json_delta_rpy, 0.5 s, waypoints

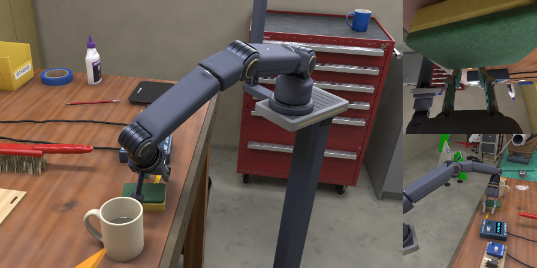R 591 25 28, -44 -44 -78, 70 -71 0, 36. Camera 995 722 604, -53 -69 -50, -80 59 3

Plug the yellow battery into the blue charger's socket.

{"arm": {"position": {"x": 0.0, "y": -0.3, "z": -11.3}, "rotation": {"roll": 0.0, "pitch": -0.1, "yaw": 0.0}, "grip": 0.00}}
